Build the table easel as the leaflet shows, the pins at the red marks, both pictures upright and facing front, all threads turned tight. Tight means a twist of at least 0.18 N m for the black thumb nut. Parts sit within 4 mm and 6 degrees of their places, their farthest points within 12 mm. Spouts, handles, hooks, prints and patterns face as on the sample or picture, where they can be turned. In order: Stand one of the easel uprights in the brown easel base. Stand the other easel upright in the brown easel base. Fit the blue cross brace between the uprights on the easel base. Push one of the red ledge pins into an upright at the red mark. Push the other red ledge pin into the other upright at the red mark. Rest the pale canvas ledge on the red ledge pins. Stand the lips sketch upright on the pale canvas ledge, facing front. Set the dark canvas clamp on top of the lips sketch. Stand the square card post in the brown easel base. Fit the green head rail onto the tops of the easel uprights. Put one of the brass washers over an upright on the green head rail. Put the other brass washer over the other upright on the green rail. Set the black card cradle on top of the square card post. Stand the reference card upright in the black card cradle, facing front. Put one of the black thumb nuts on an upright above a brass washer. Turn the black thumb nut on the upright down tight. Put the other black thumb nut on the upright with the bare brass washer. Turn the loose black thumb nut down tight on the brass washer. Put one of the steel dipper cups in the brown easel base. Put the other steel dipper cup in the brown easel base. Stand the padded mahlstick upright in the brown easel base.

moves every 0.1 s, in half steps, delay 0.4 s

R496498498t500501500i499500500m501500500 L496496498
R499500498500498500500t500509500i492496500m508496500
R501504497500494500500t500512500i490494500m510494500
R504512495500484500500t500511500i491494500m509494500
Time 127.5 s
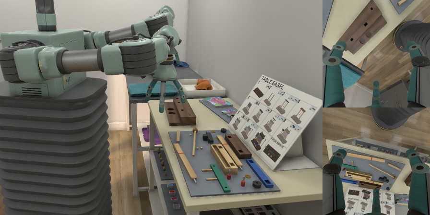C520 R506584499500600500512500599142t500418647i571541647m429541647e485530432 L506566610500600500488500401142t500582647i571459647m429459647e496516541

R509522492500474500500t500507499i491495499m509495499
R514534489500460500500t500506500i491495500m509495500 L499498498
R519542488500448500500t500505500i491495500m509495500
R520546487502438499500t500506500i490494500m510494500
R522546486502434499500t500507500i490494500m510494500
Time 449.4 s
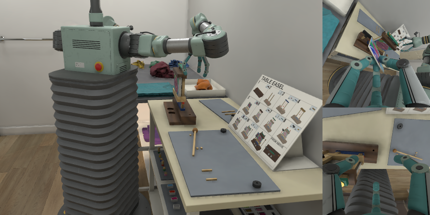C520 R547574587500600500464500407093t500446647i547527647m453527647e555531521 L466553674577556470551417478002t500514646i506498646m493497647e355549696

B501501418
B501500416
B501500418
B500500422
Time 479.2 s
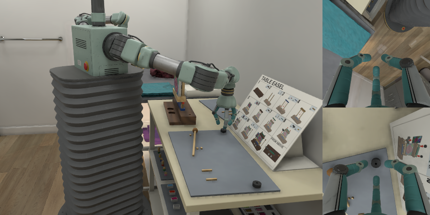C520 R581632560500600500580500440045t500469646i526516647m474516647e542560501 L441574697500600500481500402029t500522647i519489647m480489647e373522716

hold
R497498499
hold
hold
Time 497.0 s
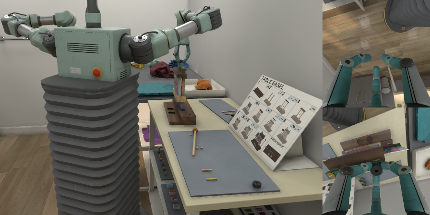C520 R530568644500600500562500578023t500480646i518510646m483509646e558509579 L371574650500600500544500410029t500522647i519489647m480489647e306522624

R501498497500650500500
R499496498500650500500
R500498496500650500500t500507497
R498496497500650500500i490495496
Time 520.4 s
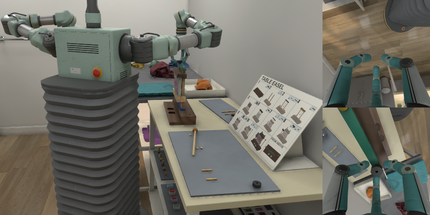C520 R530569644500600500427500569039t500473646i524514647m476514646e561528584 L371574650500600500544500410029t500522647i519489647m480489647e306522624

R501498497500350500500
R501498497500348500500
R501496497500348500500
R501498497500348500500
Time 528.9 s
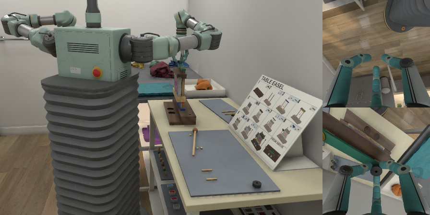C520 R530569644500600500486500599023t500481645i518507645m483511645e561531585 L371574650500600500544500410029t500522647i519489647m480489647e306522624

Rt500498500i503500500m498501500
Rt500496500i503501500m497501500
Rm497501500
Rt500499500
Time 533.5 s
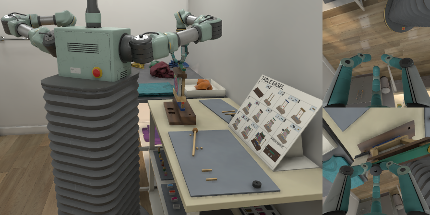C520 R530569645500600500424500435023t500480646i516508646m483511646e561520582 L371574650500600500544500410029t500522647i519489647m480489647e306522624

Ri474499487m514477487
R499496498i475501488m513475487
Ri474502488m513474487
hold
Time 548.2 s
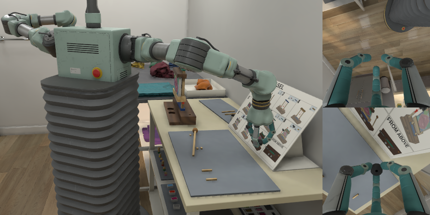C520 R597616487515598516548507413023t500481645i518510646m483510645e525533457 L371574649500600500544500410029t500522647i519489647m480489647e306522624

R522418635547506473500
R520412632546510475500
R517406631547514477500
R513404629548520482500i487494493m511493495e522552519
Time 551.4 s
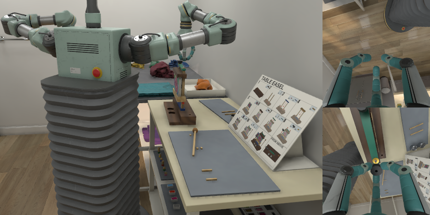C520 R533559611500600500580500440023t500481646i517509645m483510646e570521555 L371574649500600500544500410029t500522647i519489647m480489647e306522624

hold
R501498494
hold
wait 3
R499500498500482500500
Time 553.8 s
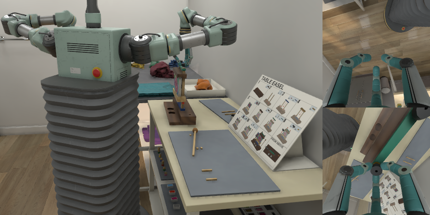C520 R532567611500600500599500514023t500481645i517510645m482509646e571522554 L371574650500600500544500410029t500522647i519489647m480489647e306522624

hold
R501502497500548500500t499511496i486491493m515492493
R501502497500594500500t499511495m516492492
R501502497500636500500i485491492
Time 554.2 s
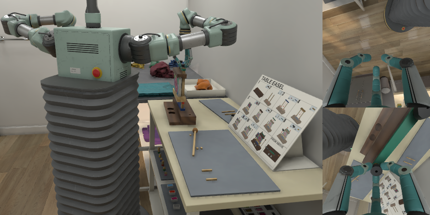C520 R532568611500600500599500514023t500481645i517510645m482510646e571523554 L371574649500600500544500410029t500522647i519489647m480489647e306522624

R501502497500650500500m514491492
R501502497500654500500
R501502497500654500500
R500502496500654500500
R501502497500654500500
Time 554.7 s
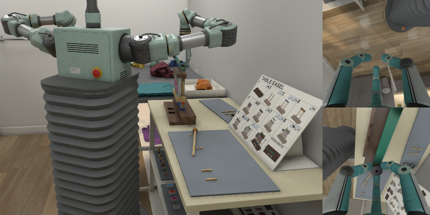C520 R532568611500600500597500476022t500482645i518509645m484510646e571524554 L371574650500600500544500410029t500522647i519489647m480489647e306522624

R500502496500654500500
R501502497500654500500
R499502498500654500500
R499500498500654500500i483493492m513490493
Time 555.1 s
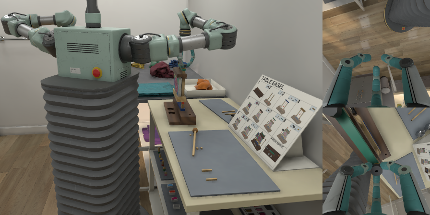C520 R532568611500600500546500411022t500481645i518509645m484510645e572527555 L371574650500600500544500410029t500522647i519489647m480489647e306522624

R499500498500654500500
R498500497501654502500
R498500497501654502500
R498500497500654500500
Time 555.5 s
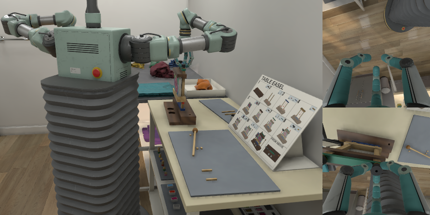C520 R532568611500600500464500407022t500481645i518509645m484510645e572530557 L371574650500600500544500410029t500522647i519489647m480489647e306522624

R499500498500652500500
R499500498500650500500
R499500498501648502500e498518508
R499500498501648502500
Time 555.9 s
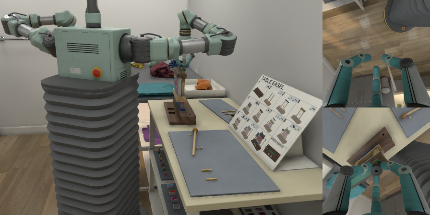C520 R532568611500600501406500466023t500481645i517509645m483509646e572534558 L371574650500600500544500410029t500522647i519489647m480489647e306522624

R499500498501648502500e496510509
R499500498498648501500
R499500498500614500500
R499500498500568500500
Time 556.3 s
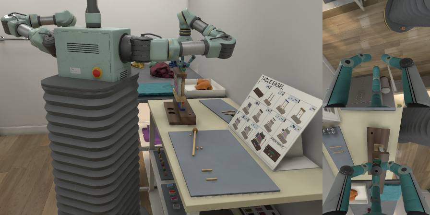C520 R532568611501600500412500547023t500481645i517510645m483509646e571538560 L371574650500600500544500410029t500522647i519489647m480489647e306522624

hold
hold
hold
Rt500510496i487493494m512493494
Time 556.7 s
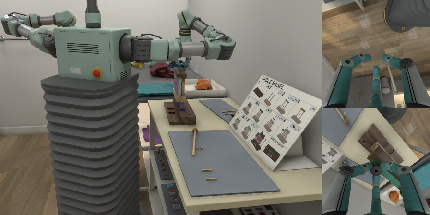C520 R532568611500600500472500596023t500481645i517510645m483509646e571539561 L371574650500600500544500410029t500522647i519489647m480489647e306522624

Rt500504499i494497498m505497498
Rt500499500i501500500m499500500
Rt500498500i501501500m498501500
Rt500497500i502502500m498501500
Rt500496500i503502500m497502500
R500498496t500495500i505503500m496503500
Rt500496500
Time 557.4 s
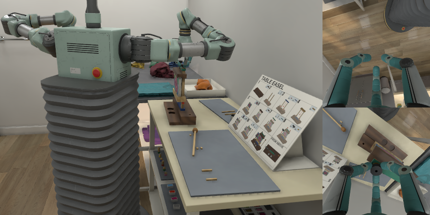C520 R532568611501600500484500599025t500480646i518510646m481510646e571540561 L371574650500600500544500410029t500522647i519489647m480489647e306522624

Ri503502501
Rt500498501
R499498498500498500500
R501498497500462500500m499501500e502480492 Le502500503
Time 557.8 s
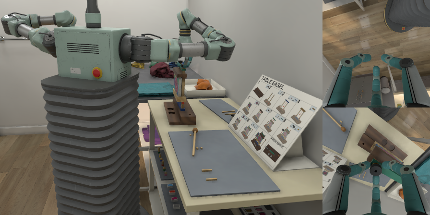C520 R532568611501600500483500599035t500475646i522513646m478512646e571540561 L371574650500600500544500410029t500522647i519489647m480489647e306522624

R499498498500416500500
R501496497500374500500
R499496498500354500500
R501496497500348500500
R501498497500348500500
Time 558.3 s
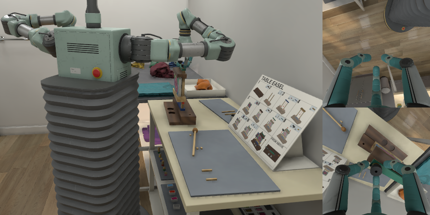C520 R532568611500600500480500598039t500472647i524514647m476513646e571540561 L371574650500600500544500410029t500522647i519489647m480489647e306522624

R499498498500348500500
R499498498500348500500
R499498498500348500500
R501498497500348500500
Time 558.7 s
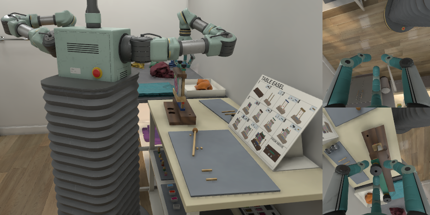C520 R532568611500600500419500559040t500472647i524514647m476514646e572534558 L371574650500600500544500410029t500522647i519489647m480489647e306522624

R501498497500348500500
R501496497500346500500
R499496498500346500500
R499496498500346500500
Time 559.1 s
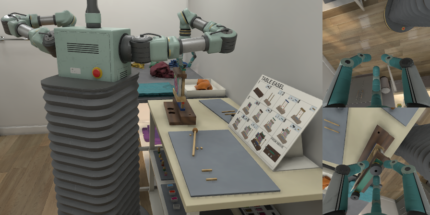C520 R532568611500600500402500478040t500472647i524514647m476514646e572530557 L371574650500600500544500410029t500522647i519489647m480489647e306522624

R499498498500348500500
R501498497502348499500
R501498497502348499500
R500498496500348500500
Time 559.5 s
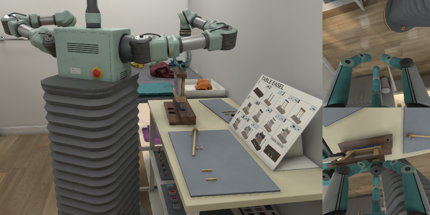C520 R532568611500600500453500412040t500472647i524514647m476514646e572527555 L371574650500600500544500410029t500522647i519489647m480489647e306522624

R500496496500346500500
R499498498500346500500
R500496500500346500500
R499498498500348500500
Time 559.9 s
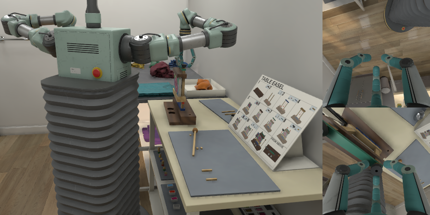C520 R532568611500600500535500406040t500472647i524514647m476514646e571524554 L371574650500600500544500410029t500522647i519489647m480489647e306522624

R499496498500348500500e496480498
R501498497500348500500
R501498497500346500500
R501498497500350500500
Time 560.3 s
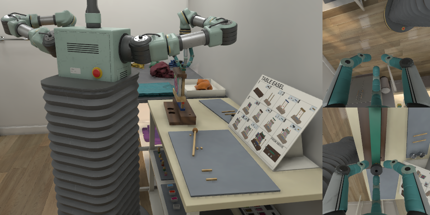C520 R532568611500600500594500465040t500472647i524514647m476514646e571522553 L371574650500600500544500410029t500522647i519489647m480489647e306522624

R499498498500386500500
R499498498500432500500
hold
hold
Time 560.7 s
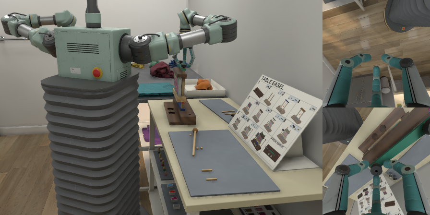C520 R532568611500600500588500548040t500472647i524514647m476514646e571519553 L371574650500600500544500410029t500522647i519489647m480489647e306522624

R501496497
hold
hold
Rt500508500i494496500m505497501
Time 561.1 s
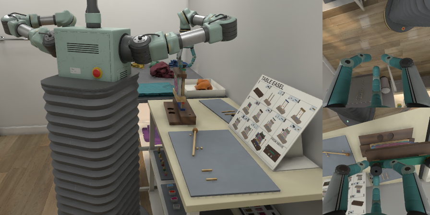C520 R532568611500600500553500585040t500472647i524514647m476514646e570518552 L371574650500600500544500410029t500522647i519489647m480489647e306522624

Rt500513500i490494500m509494501
Ri490494500m510494500
Rt500501500i495497500m506497500
Rt500505497i494497497m506497497
Rt500511495i488493493m512493493
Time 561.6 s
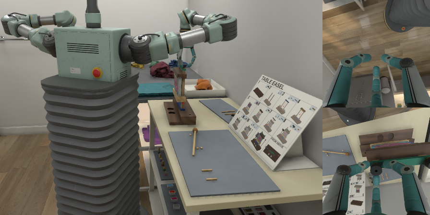C520 R532568611500600500553500585033t500476647i521512647m478513647e570518552 L371574650500600500544500410029t500522647i519489647m480489647e306522624

Rt500516492i482490489m518490489
hold
R498498497500518500500
R498498497500560500500
R499498498500604500500m517489490
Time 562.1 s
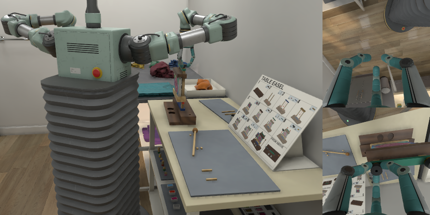C520 R532568611500600500553500585024t500481647i517510647m482510647e570518552 L371574650500600500544500410029t500522647i519489647m480489647e306522624

R501498497500634500500
R501498497500646500500
R501498497500650500500
R499496498500650500500e502508506
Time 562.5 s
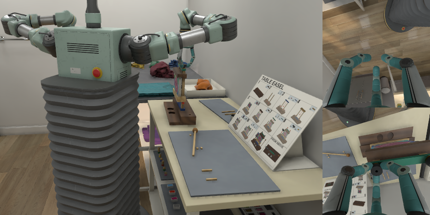C520 R532568611500600500560500580023t500482646i517510647m483511647e570518552 L371574650500600500544500410029t500522647i519489647m480489647e306522624

R498498497500650500500
R498498497502650499500
R500498496502650499500
R501496497500650500500
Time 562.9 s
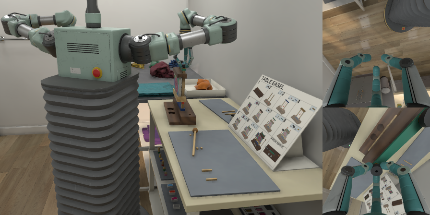C520 R532568611500600500599500515023t500482646i517510647m482510647e571520553 L371574650500600500544500410029t500522647i519489647m480489647e306522624

R501496497501650502500
R501498497500650500500
R498498497500650500500
R498498497500650500500
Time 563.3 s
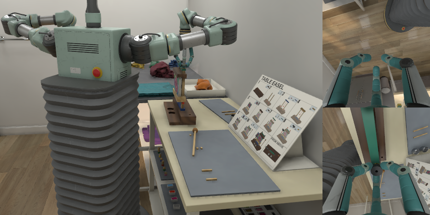C520 R532568611500600500577500437023t500482646i517510647m482510647e571522554 L371574650500600500544500410029t500522647i519489647m480489647e306522624

R498498497500650500500
R499496498500650500500
R499496498500650500500
R499498498500650500500
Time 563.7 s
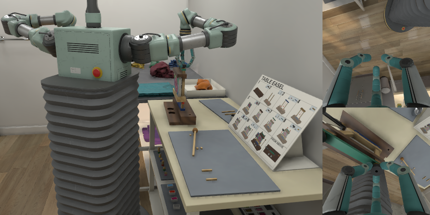C520 R533568611500600500505500400023t500482646i517510647m482510647e571525554 L371574650500600500544500410029t500522647i519489647m480489647e306522624

R499498498500650500500
R499498498500650500500
R499496498500650500500
R499498498502650499500t500514494m516489491
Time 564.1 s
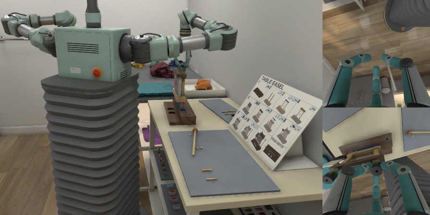C520 R533568611500600500429500430023t500482646i517510647m482510647e572528556 L371574650500600500544500410029t500522647i519489647m480489647e306522624

R498498497502650499500
R498498497500650500500e499520510
R499498498501650502500
R499498498501650502500
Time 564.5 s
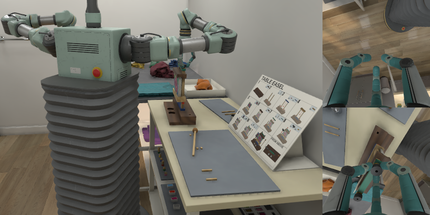C520 R533568611500600500400500506023t500482646i517510647m482510647e572532557 L371574650500600500544500410029t500522647i519489647m480489647e306522624

R499498498500650500500
R499498498500634500500
R499498498500590500500
hold
